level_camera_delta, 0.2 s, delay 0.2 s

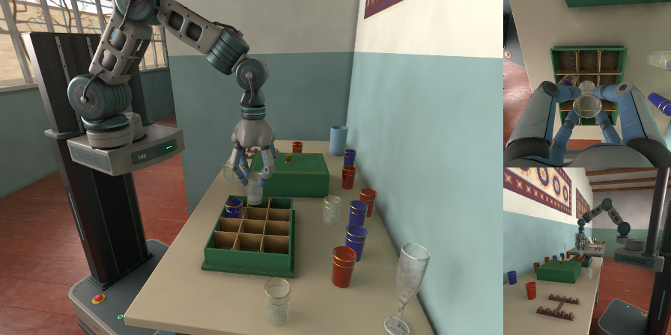R 0 311 680, -1 100 1, 59 1 -81, 40, tips 0 -27 157, 29 0 157, 0 32 157, -30 0 157. Base. Camera 481, -1 39 92, 100 2 0

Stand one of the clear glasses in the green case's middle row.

R503518495499500499485t500510496i485500494m500485494r514500495 B500500500
